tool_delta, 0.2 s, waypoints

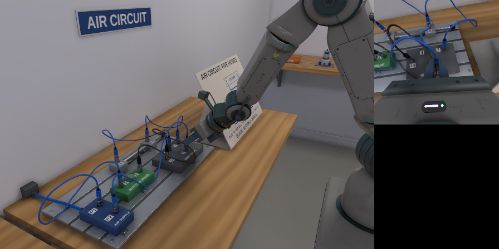R 5 433 840, -61 69 40, 55 1 84, 11. Base. Camera 516, 0 41 91, 100 0 0

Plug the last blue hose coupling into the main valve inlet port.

R493500508500498500490 B500500500
